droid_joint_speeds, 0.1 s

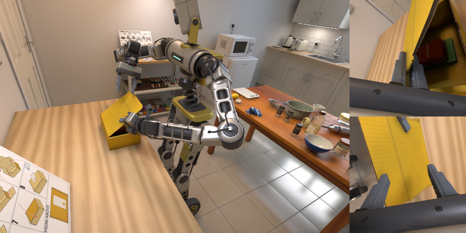R joints 70 32 -63 130 67 -92 -2, 370 -27 1080, 32 35 -88, 94 -5 33, 66. L joints 32 60 -61 115 120 -17 -127, 416 85 975, 38 -87 -31, -57 4 -82, 7. Torso joints 482. Base. Camera 578 805 1466, -44 -73 -53, -88 47 10

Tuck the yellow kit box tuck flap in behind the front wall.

[0.43, -0.79, -0.27, -0.73, 0.28, -0.38, 0.36, 0.40, 0.04, 0.01, -0.04, 0.02, -0.03, 0.02, 0.05, 1.00, -0.006, 0.000, 0.000, 0.00]
